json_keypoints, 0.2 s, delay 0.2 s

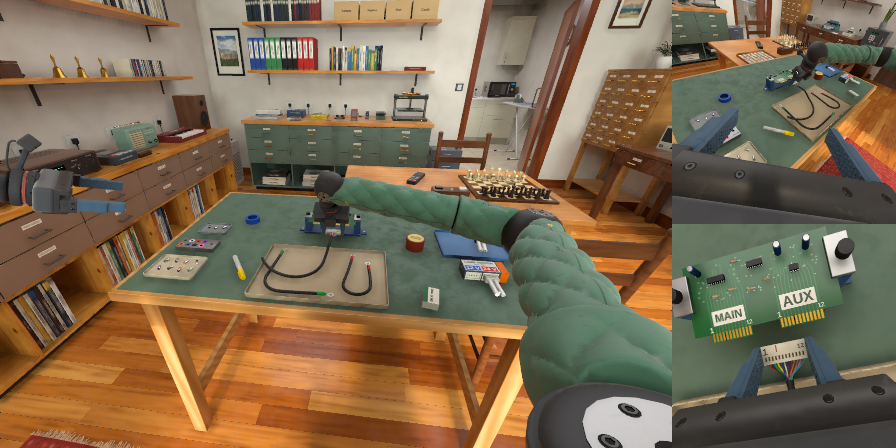R 843 -511 54, 31 -27 -91, -65 -76 0, 51. L 878 27 292, 5 -94 -34, -100 -2 -8, 110. Camera 139 -53 528, 73 -49 -47, -55 -83 0
{"right": {"points": [805.1, -479.6, 163.3, 866.1, -484.4, 54.1, 819.6, -538.6, 53.8]}, "left": {"points": [871.7, 139.8, 333.0, 812.9, 25.7, 286.6, 942.5, 28.9, 296.7]}}

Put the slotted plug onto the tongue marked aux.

{"right": {"points": [791.2, -502.5, 171.2, 851.6, -513.7, 63.6, 811.5, -560.5, 63.6]}, "left": {"points": [872.5, 140.0, 332.3, 813.7, 25.9, 285.9, 943.3, 29.1, 296.1]}}
